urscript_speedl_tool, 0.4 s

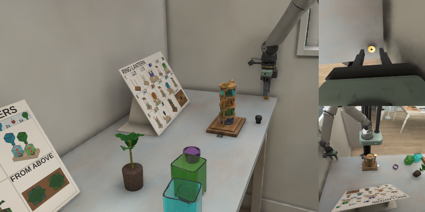R 522 448 1347, 0 100 0, 51 0 86, 45. Base. Camera 489, -2 34 94, 100 6 0

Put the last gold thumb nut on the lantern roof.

speedl(in_tool([-0.001, -0.001, 0.016, 0.00, 0.00, -0.19]), a=5)
rq_move(151)
set_base([0.000, 0.000, 0.000])
